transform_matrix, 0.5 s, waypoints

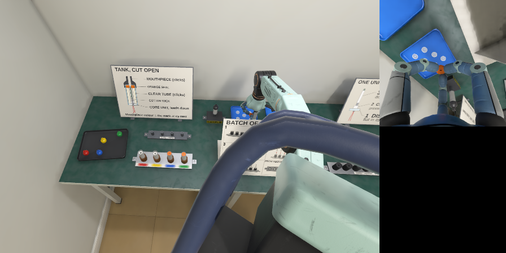R 608 34 125, -1 0 -100, -46 89 0, 14, tips 0 -17 133, 9 5 132, -15 9 133. Base. Camera -27 312 996, 54 3 -84, 4 -100 -2
matrix: -0.887 -0.463 -0.006 0.608 -0.463 0.887 -0.002 0.034 0.007 0.001 -1.000 0.125; gripper: 0.014; thumb: 0.000 -0.017 0.133; index: 0.009 0.005 0.132; middle: -0.015 0.009 0.133
base: 0.000 0.000 0.000

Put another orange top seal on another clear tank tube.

matrix: -0.887 -0.461 -0.006 0.607 -0.461 0.887 -0.001 0.046 0.006 0.002 -1.000 0.154; gripper: 0.000; thumb: 0.000 -0.014 0.131; index: 0.008 0.005 0.131; middle: -0.011 0.005 0.130
